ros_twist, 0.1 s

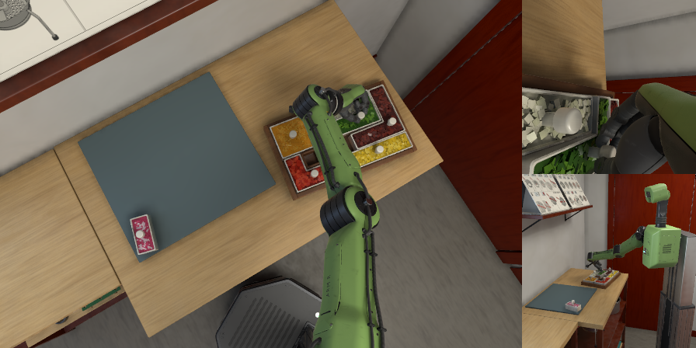R 224 -745 72, -68 1 -74, 4 -100 -4, 12, tips 16 33 124, 25 58 125, 7 60 125, -10 43 56. Base. Camera 278 -305 1079, 9 -16 -98, -86 -51 0

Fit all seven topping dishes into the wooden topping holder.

twist: {linear: {x: -0.001, y: 0.003, z: -0.016}, angular: {x: 0.00, y: 0.00, z: 0.00}}
gripper: {position: 0.000}
thumb: {thumb_x: 0.000, thumb_y: 0.000, thumb_z: 0.000}
index: {index_x: 0.000, index_y: 0.000, index_z: 0.000}
middle: {middle_x: 0.000, middle_y: 0.000, middle_z: 0.000}
ring: {ring_x: 0.000, ring_y: 0.000, ring_z: 0.000}
cmd_vel: {linear: {x: 0.000, y: 0.000}, angular: {z: 0.00}}
